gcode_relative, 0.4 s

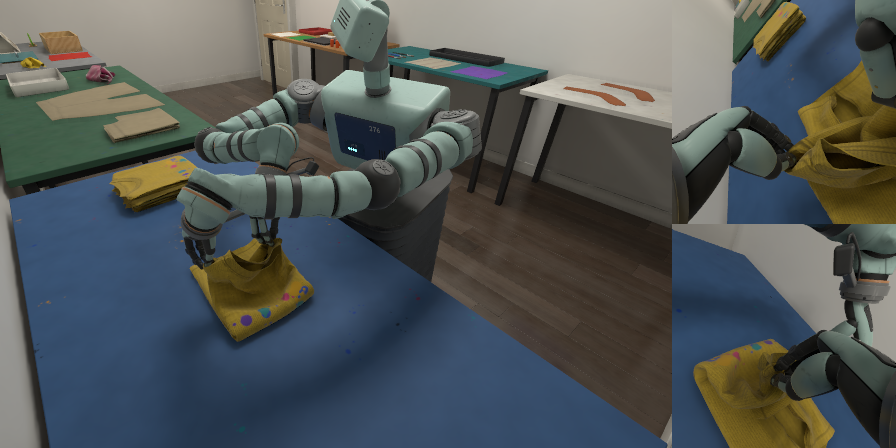R 524 29 122, 5 20 -98, 99 14 8, 0, tips 14 38 102, 19 49 106, 4 45 105. L 650 -21 117, 2 9 -100, 2 100 9, 0, tips 11 -36 102, 17 -45 105, 3 -45 104. Base. Camera 924 501 582, -65 -50 -57, -61 79 0

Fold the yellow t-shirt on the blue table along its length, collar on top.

T1 G91 G1 X-0.4 Y3.5 Z0.4
T2 G91 G1 X0.1 Y3.8 Z0.4
M100 (base) 0.0 -0.8 -0.1
